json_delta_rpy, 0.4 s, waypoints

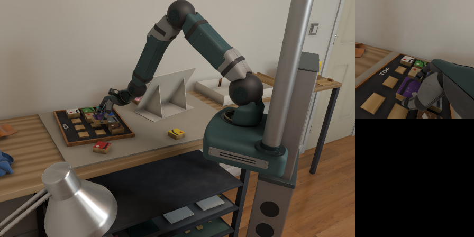R 669 -69 74, 38 36 -85, 73 -68 4, 33, tips 15 13 124, 15 78 125, 7 45 62. Base. Camera -82 1109 708, 29 -86 -41, -93 -35 8

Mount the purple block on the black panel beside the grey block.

{"arm": {"position": {"x": 25.3, "y": -11.5, "z": 0.2}, "rotation": {"roll": -0.9, "pitch": 0.6, "yaw": 0.5}, "grip": 0.19, "thumb": {"thumb_x": 0.1, "thumb_y": 11.6, "thumb_z": -1.1}, "index": {"index_x": 1.0, "index_y": -10.8, "index_z": -1.1}, "middle": {"middle_x": 0.0, "middle_y": 0.0, "middle_z": -0.1}}}
